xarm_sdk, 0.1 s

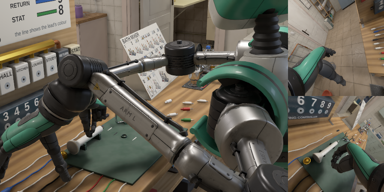R 551 21 98, 0 0 -100, 36 -93 0, 13, tips 15 32 124, 23 60 125, 7 61 125, -10 40 59, -21 41 53. L 312 494 273, 1 0 -100, -88 -47 -1, 96, tips 15 12 123, 21 -106 124, 4 -106 125, -13 -107 122, -28 -104 102. Base. Camera -144 905 648, 46 -81 -36, -87 -49 0
right.set_servo_cartesian([551.1, 21.2, 98.3, 179.9, -0.1, 20.8])
right.set_gripper_position(116)
right.move_thumb(15.1, 32.5, 124.1)
right.move_index(23.4, 60.3, 124.9)
right.move_middle(6.6, 61.0, 125.0)
right.move_ring(-9.6, 40.1, 59.0)
right.move_little(-21.1, 40.6, 53.4)
left.set_servo_cartesian([311.9, 493.7, 273.4, -179.6, -0.3, -61.7])
left.set_gripper_position(850)
left.move_thumb(15.0, 12.0, 123.1)
left.move_index(21.1, -105.7, 124.2)
left.move_middle(4.0, -106.2, 125.3)
left.move_ring(-12.5, -106.9, 121.5)
left.move_little(-28.1, -104.4, 102.2)
base.move(0.0, 0.0, 0.0)

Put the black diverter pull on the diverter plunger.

right.set_servo_cartesian([552.0, 20.7, 142.9, 179.9, 0.0, 20.8])
right.set_gripper_position(0)
right.move_thumb(16.1, 39.5, 122.1)
right.move_index(23.4, 56.2, 123.9)
right.move_middle(6.4, 57.8, 123.9)
right.move_ring(-9.6, 41.1, 57.0)
right.move_little(-21.1, 41.6, 51.4)
left.set_servo_cartesian([311.8, 493.5, 273.5, -179.5, -0.3, -61.7])
